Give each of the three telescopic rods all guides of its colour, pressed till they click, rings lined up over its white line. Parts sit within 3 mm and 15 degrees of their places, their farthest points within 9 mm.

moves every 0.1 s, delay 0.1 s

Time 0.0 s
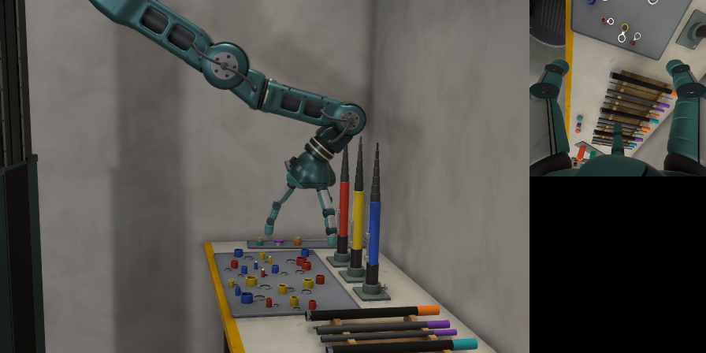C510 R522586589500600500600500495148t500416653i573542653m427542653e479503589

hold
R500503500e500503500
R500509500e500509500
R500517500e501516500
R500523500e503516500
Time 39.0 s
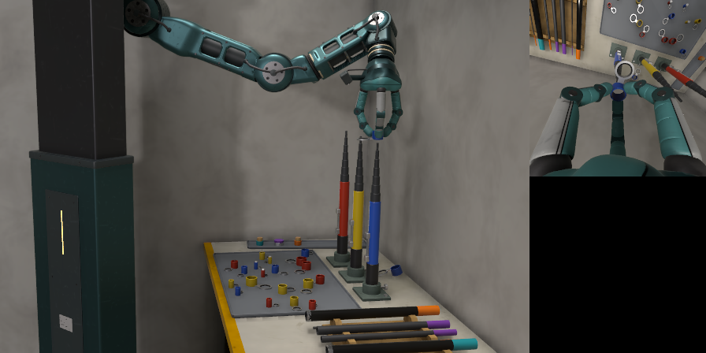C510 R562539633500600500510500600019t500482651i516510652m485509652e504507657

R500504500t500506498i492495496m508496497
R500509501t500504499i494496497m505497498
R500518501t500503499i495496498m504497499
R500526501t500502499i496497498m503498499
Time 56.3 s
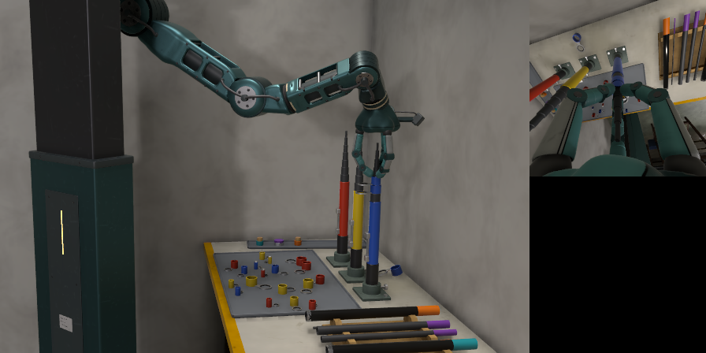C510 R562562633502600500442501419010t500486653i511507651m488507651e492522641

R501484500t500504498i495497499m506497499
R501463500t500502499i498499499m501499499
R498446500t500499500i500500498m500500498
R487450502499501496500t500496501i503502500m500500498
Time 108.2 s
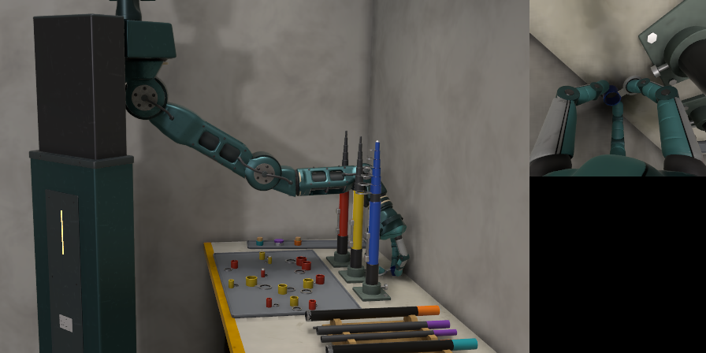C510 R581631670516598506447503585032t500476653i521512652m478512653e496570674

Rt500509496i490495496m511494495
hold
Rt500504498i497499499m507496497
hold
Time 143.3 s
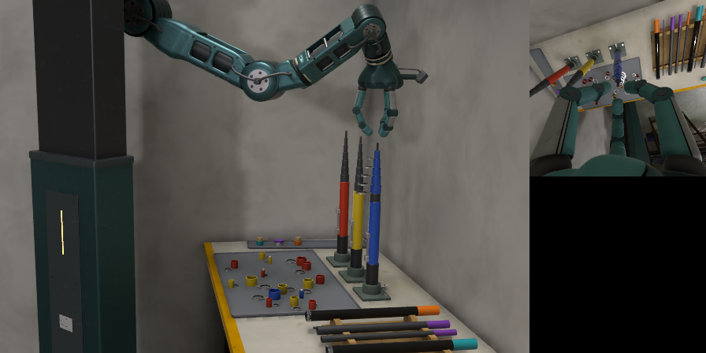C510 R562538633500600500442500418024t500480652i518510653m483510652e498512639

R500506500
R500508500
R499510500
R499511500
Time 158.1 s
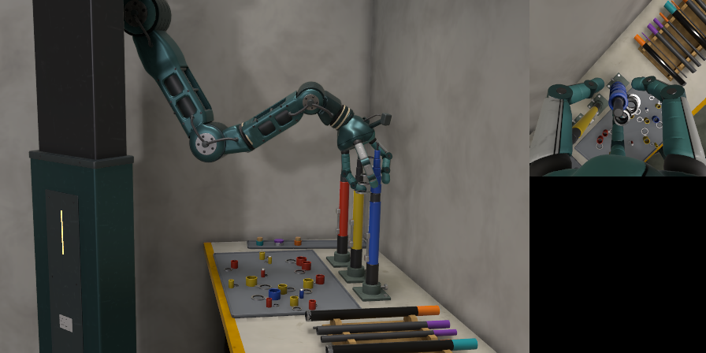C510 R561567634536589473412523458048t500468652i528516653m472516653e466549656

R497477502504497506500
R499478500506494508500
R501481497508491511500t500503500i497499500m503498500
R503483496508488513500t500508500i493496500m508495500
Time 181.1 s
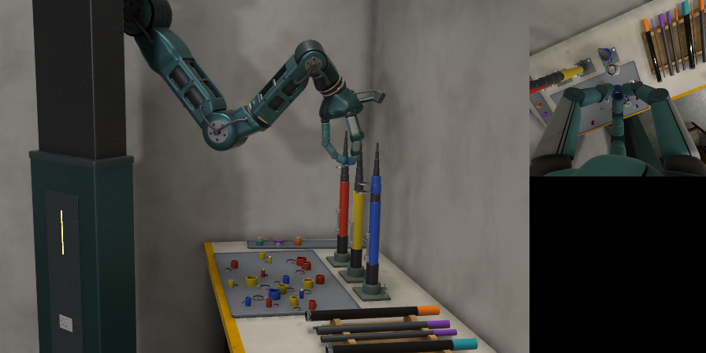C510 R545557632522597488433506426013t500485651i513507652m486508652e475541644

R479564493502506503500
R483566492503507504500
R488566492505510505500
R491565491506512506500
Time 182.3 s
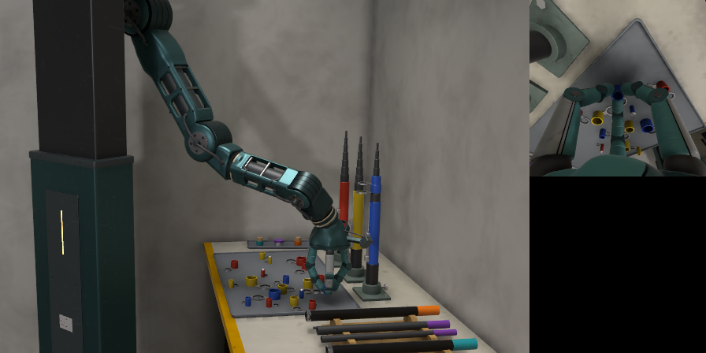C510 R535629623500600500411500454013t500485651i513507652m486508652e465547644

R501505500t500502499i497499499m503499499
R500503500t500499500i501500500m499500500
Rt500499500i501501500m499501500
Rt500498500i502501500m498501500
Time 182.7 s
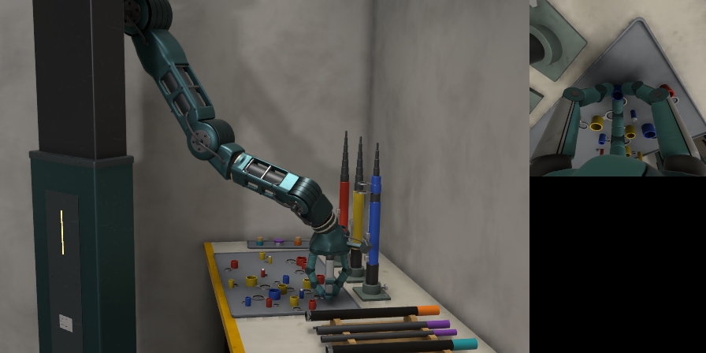C510 R536631623500600500411500455016t500483652i514508652m485509652e466546643

Rt500498500i502501500m498501500
Rt500497500i503502500m497502500
Rt500497500i503502500m498501500
Rt500496500i504502500m497502500
Rt500493500i506504500m495503500
Rm495503501
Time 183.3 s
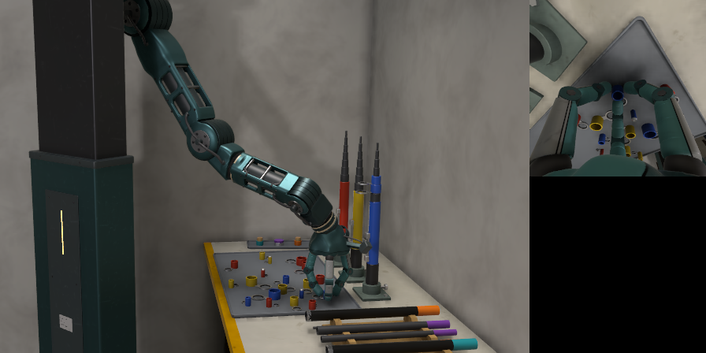C510 R535631623500600500411500455024t500479652i517510652m482510652e466546643

hold
Ri502501501
hold
Rt500500501
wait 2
Rm499501500
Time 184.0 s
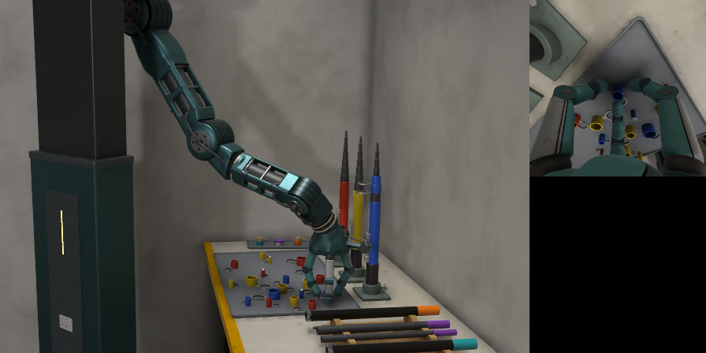C510 R535631623500600500411500455036t500474653i523513653m477513653e466546643

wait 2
R500495500t500501500i499499500m501500500
R500488500t500505498i495497498m505497498
R499476501500499499500t500508497i490494496m509495496
R497465501500498498500t500501500i499500500m501499500
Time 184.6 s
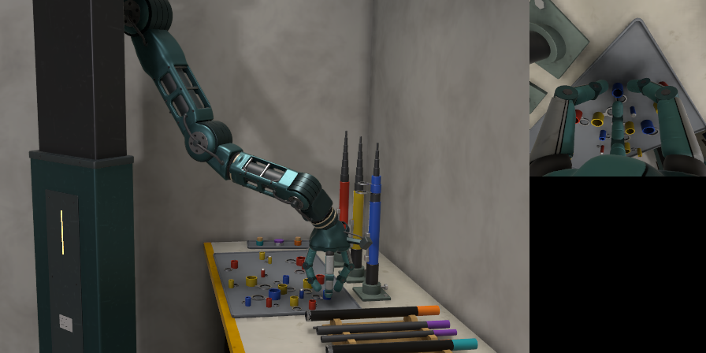C510 R535627623500600500411500454031t500476652i521512652m479512652e465547644

R492456503499495495500
R489449506498491493500t500496502
R490442510497488494500
R495437512495486495500t500499500
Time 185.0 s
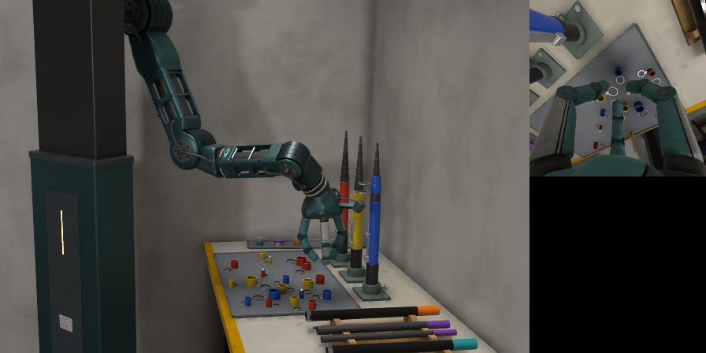C510 R532607625509600498416507446031t500476653i520512652m480512652e456553648

R503434512495485495500
R511433511495486496500
R518432510495488496500
R522433510496490496500
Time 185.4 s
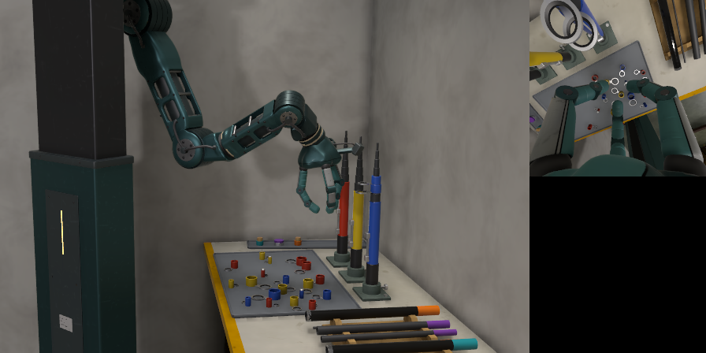C510 R535578630518598493430507429032t500475652i521512652m479512652e457552648

R525435509497491496500
R527437508498493498500
R532440506500495501500
R535448504503498505500
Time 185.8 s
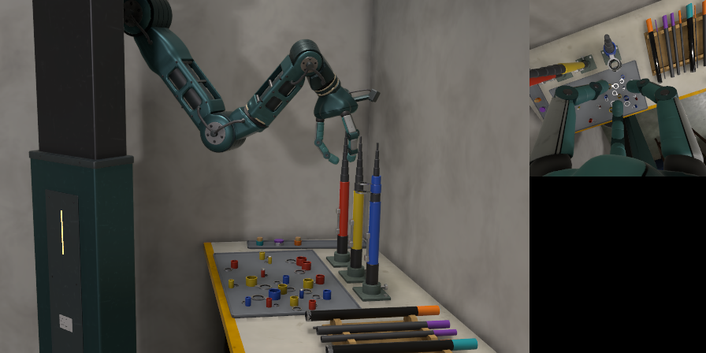C510 R546550633523597491439507421032t500475652i521512652m479512652e474542644

R536464501505501511500
R532483498506502514500
R524501497505502512500
R515514497503502509500
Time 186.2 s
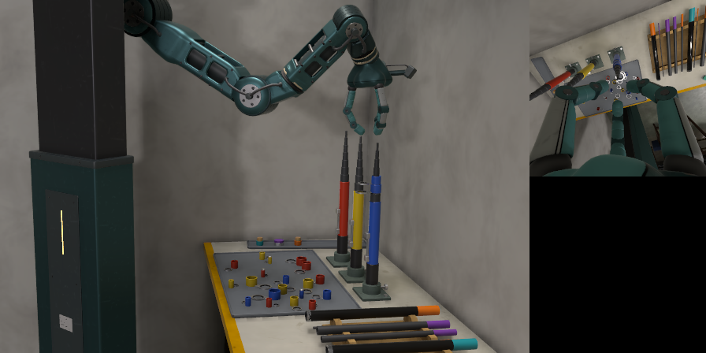C510 R560537634506600498438502422032t500475652i521512652m479512652e493520640

R506522498
R501526499
R499528500500500500500
R500528500
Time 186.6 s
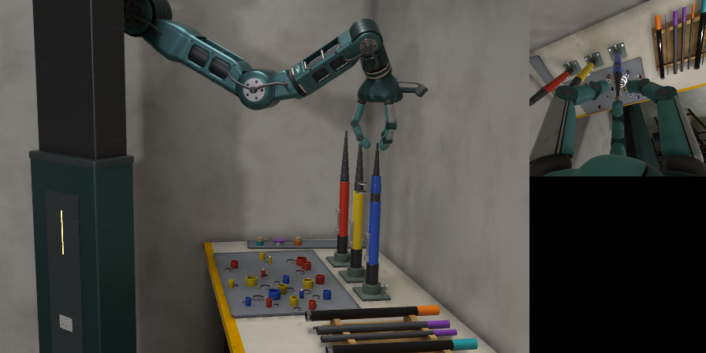C510 R562547633500600500437500423032t500475652i521512652m479512652e495517640

R500528500
R500527500
R500523500
R500519500
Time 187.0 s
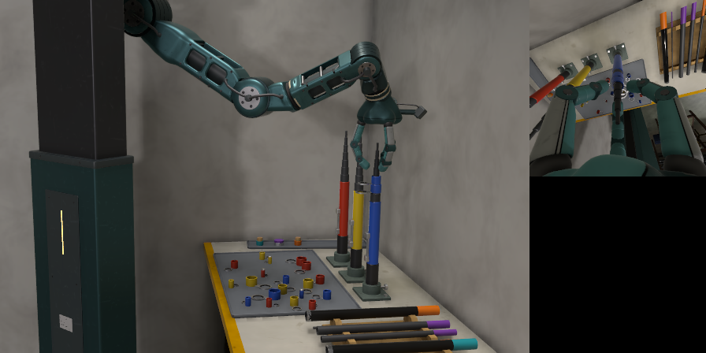C510 R562559633499600500437500423032t500475652i521512652m479512652e493521641

R500515500
R499510500t500503500i498499500m502499500
R500504500t500505500i496498500m504498500
R500501500
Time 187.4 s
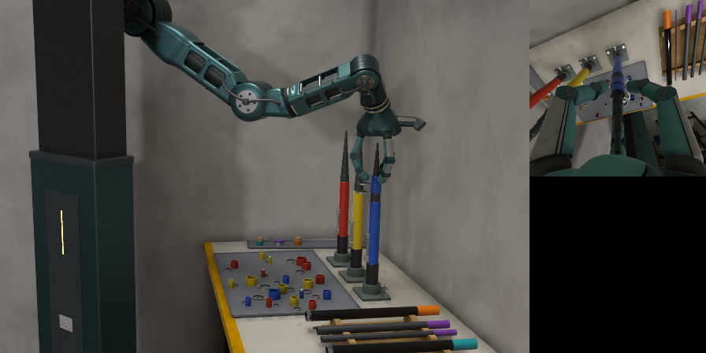C510 R562565633500600500437500423030t500477652i520512652m480512652e491523641

Rt500505500i496497500m504498500
Rt500502499i497498499m502499499
Rt500505498i493496497m506496497
Rt500501500i499499500m501500500
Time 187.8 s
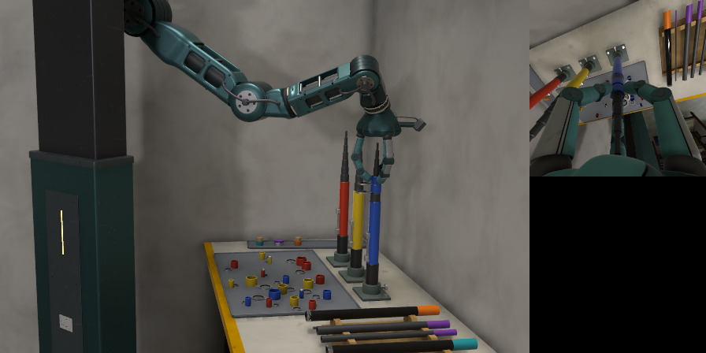C510 R562565633500600500437500423020t500482652i516509652m484509652e491524641

Rt500503499i496497498m504498499
Rt500506497i492495496m508495496
Rt500508497i490494495m510494495
hold
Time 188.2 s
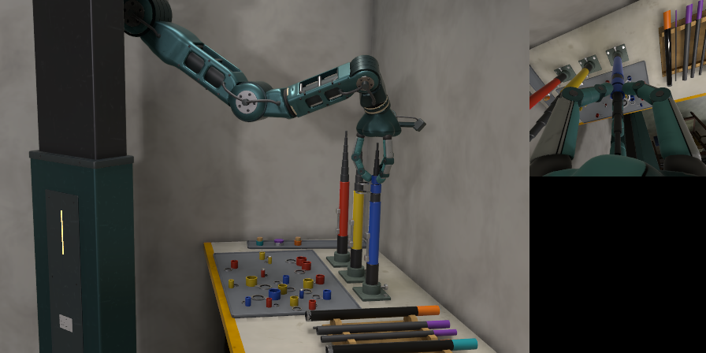C510 R562565633500600500437500423017t500483651i514508652m485509651e491524641

Rt500507497
R500498500
R500496500
R500493500
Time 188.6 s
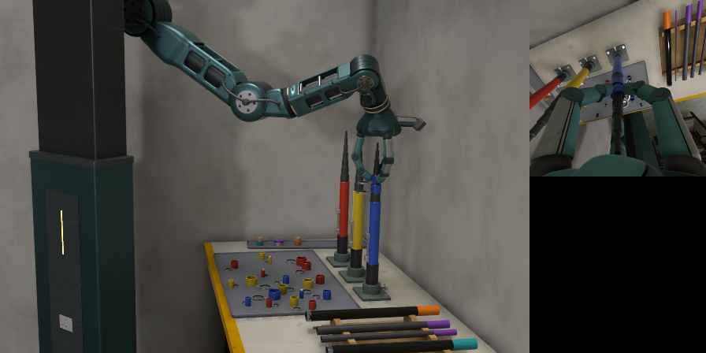C510 R562564633500600500437500423016t500484652i514508651m485509651e491523641

R500490500
R500485500
R500480500
R500476500
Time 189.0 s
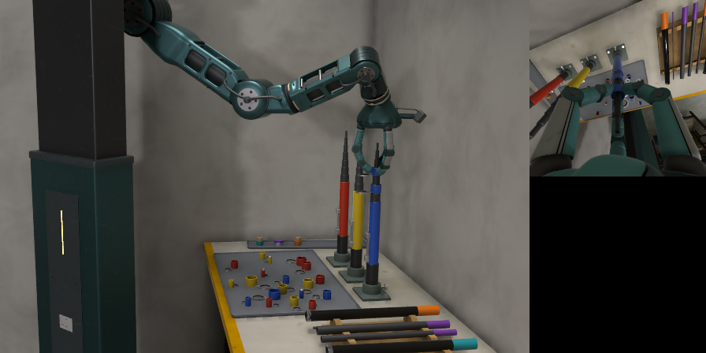C510 R562559633500600500437500423016t500484652i514508651m485509651e492522641

R500472500
R500471500
R500471500
R499474500
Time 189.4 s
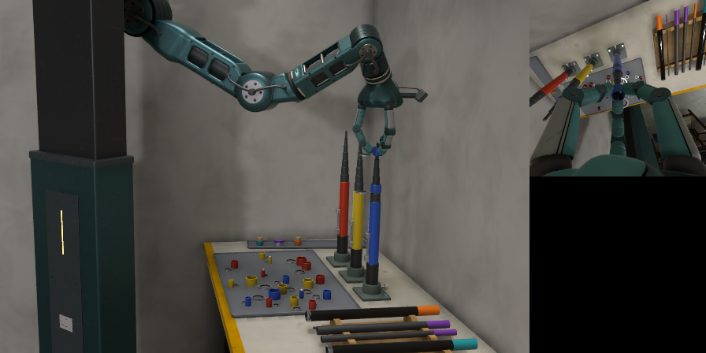C510 R562547633500600500437500423016t500484652i514508651m485509651e495518640

R499478500
R500485500
R500491500
hold
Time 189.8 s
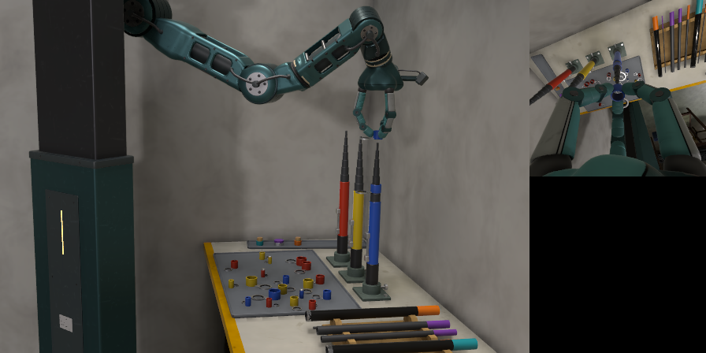C510 R562539633500600500437500423016t500484652i514508651m485509651e497513639

hold
R500500501
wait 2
R500500500
R500496500
R500489500
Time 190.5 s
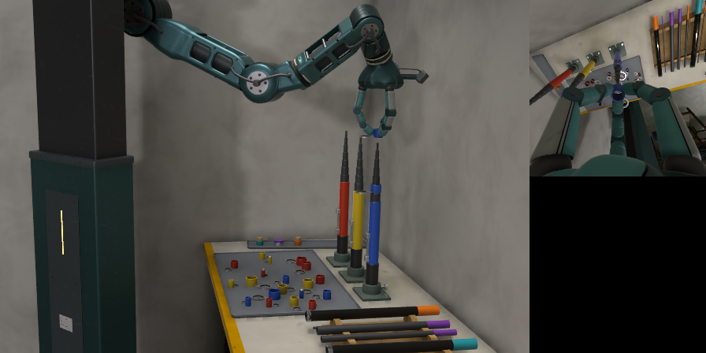C510 R562538633500600500437500423016t500484652i514508651m485509651e497513639

R494491503500499499500
R483501509501497499500
R473519515501494498500
R468538518501493497500
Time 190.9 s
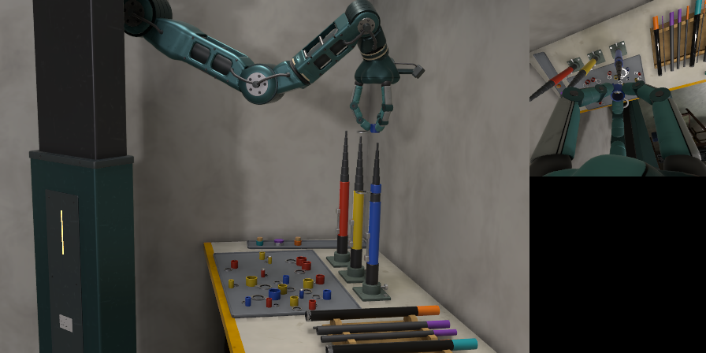C510 R559536635501600500438501421016t500484652i514508651m485509651e496515639

R465550520501493497500
R465554520500493497500
R466556519500493497500
R468556519500493497500
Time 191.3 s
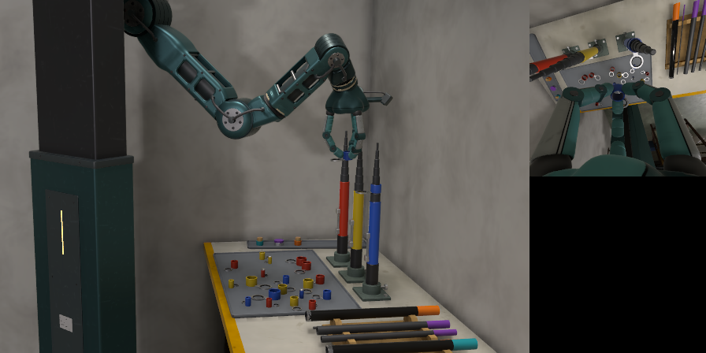C510 R545556643506600501447504415016t500484652i514508651m485509651e481536645

R469557520500493499500
R470558520500493501500
R471559519500494502500
R472559519500494503500
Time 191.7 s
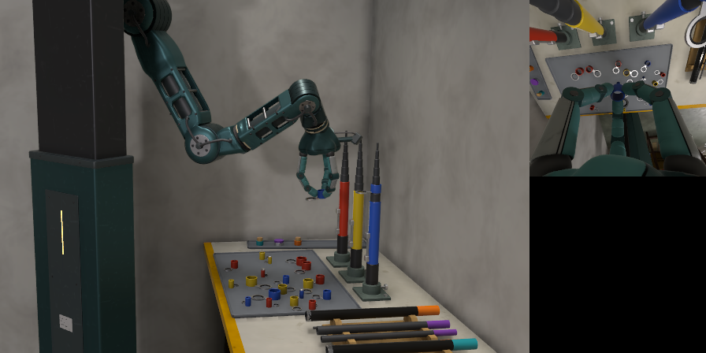C510 R531580652508600502456505410016t500484652i514508651m485509651e462551653

R474559520499494503500
R475560519499494503500
R477557517499495503500
R480553514499496503500
